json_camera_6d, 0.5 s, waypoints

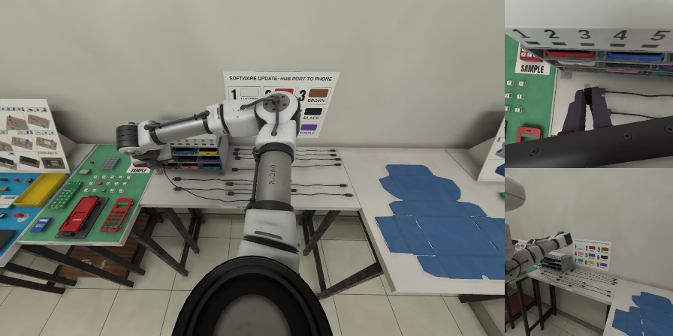R -328 -23 676, -13 21 97, 97 -20 17, 11. Base. Head 0 49. Camera 619, 0 -66 -75
{"arm": {"position": [-0.328, -0.023, 0.676], "rotation": [-0.226, -0.958, 0.178, 0.965, -0.195, 0.173], "gripper": 0.011}, "base": [0.000, 0.000, 0.000], "head": [-0.002, 0.850]}

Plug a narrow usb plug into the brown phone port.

{"arm": {"position": [-0.358, -0.004, 0.716], "rotation": [0.015, -0.980, 0.197, 1.000, 0.015, -0.002], "gripper": 0.000}, "base": [0.000, 0.000, 0.000], "head": [-0.004, 0.850]}
